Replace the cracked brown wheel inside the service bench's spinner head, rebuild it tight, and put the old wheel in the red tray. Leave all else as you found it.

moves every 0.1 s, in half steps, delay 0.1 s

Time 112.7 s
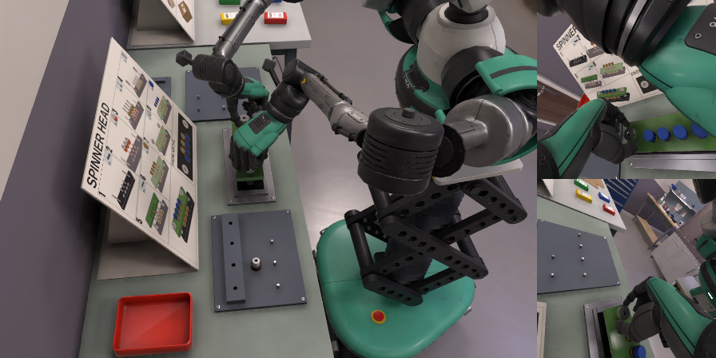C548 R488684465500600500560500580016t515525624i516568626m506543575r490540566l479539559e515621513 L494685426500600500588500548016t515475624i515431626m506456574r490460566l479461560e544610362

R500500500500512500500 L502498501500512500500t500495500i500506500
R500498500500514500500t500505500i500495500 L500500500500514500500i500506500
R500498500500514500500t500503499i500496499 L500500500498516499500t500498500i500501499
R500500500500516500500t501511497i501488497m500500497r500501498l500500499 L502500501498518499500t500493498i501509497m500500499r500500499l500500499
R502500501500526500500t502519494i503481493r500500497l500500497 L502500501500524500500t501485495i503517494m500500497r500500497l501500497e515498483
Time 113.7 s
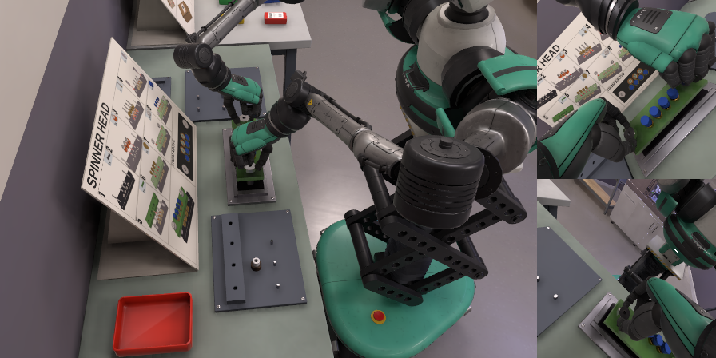C548 R488684465500600501598500520009t514530624i515563625m507544570r490540562l479539556e515624519 L494685426500600499598499481009t515470624i516436625m507456570r490460562l479461556e555612349

R499500502498620499500m500500497r500500497l500500498e525496602 L501500498500578500500
R499500502498620499500 L500500500501572498500m500500497r500499497l500499498
R500500500499620502500m500500497r499501498l500501498e544486605 L499500498501572498500
R500500500499618502500 L499500498501578498500t502480493m500500497l500499498
R499500502498614501500e553472582 L501500498501584498500m500500497r499499499
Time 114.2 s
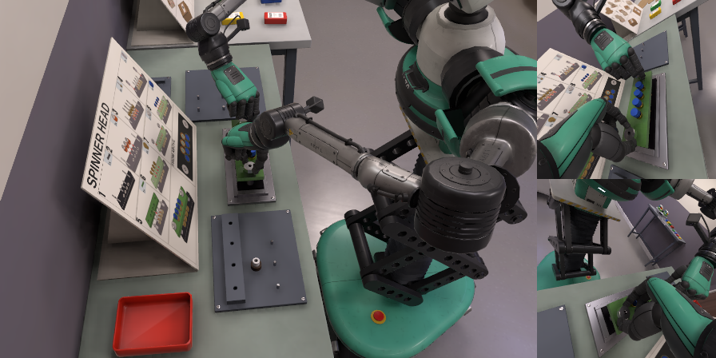C548 R488685465500600501571501430009t514530624i515564625m507544566r491540559l479539553e522623544 L494685426500600500566500425009t515470624i516436625m507456566r491460558l479460553e560616344

R499500502498608501500m500501498r500501499l500501499 L501500498499592498500
R500500500498598501500e543450540 L501500498499600498500e446532539
R500500500499586502500e533448523 L500502500501608498500m500499499r500499499l500499499
R500498500499578502500r500501499l500501500e524456511 L500500500501612498500
R500500500499572502500e515474506 L500500500499614498500
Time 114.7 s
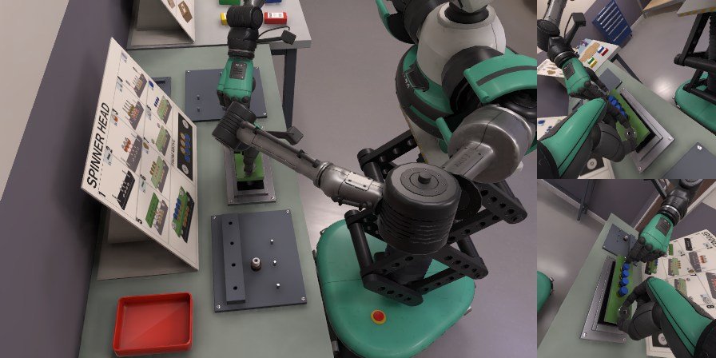C548 R488685465501600501476501403009t515530624i515564625m507545563r490541557l478541551e533613558 L494685426499600500481500402009t516470624i516436625m507455563r490459557l478459551e549625351

R502500501500568500500e507494506 L500500500497616497500
R502498501500572500500 L500500500496618499500
R500498500500578500500 L502500501496620499500e453500591
R500500500500590500500 L502500501496620499500
R500498500500602500500 L502500501496620499500e473472578
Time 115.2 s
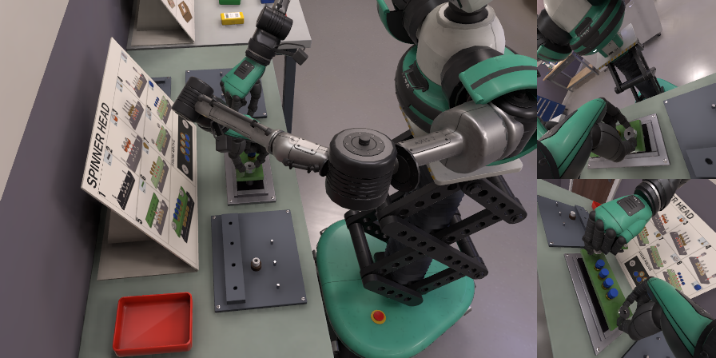C548 R488685465501600500422501438009t515530624i515564625m507545563r490542556l478542551e534608557 L493685426499600501405499467010t516470624i516436625m507455562r490458556l478458551e534627372

R500498500501612502500 L502500501496620499500e483460564
R500498500501614502500 L502498501496618501500e491452549
R500498500502580501500 L502498501496582499500
R502498501500536500500 L502498501496536499500
hold
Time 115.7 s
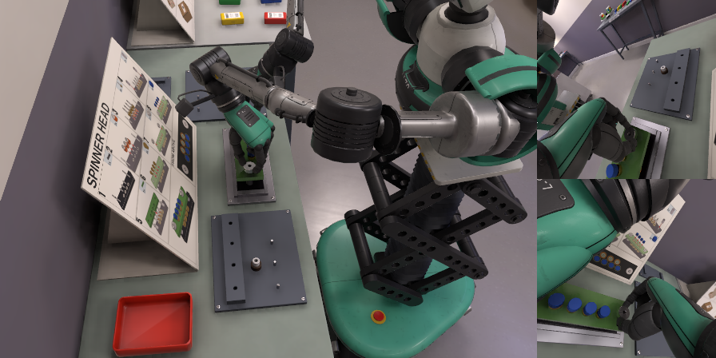C548 R488684465500600500403500523009t515530624i515564625m507545563r490542556l478542551e525605539 L493685425500600501420499560010t516471624i516437625m507455562r490458556l478458551e530619386

hold
hold
R500498500502494501500t501513496i502487496 L502498501500494500500t500487496i501512496r500499500
R500498500500480500500t500502500i500498500 L502498501500482500500t500498500i500502500r500499500e500498500
R500496500500442500500t500499500i500501500 L500498500500442500500t500501500i500499500r500501500
